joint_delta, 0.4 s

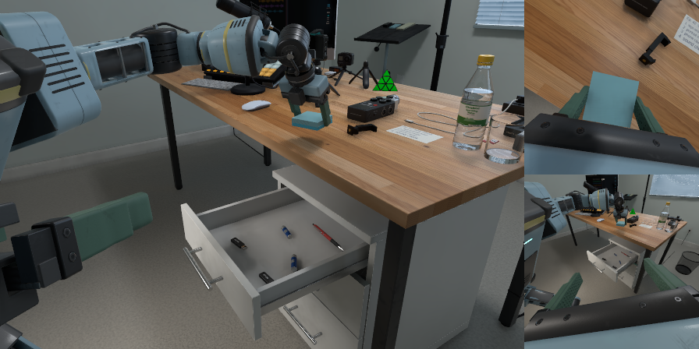R joints 78 17 -11 126 -85 89 -29, 431 -52 955, -3 95 -30, 97 10 21, 110. L joints -34 96 73 82 -112 80 67, 499 705 802, 17 40 -90, 92 -39 0, 75. Torso joints 235. Camera 621 -214 1085, -25 87 -43, 97 26 -3

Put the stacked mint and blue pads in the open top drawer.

R500500500500500500500500 L535394510673479533465490
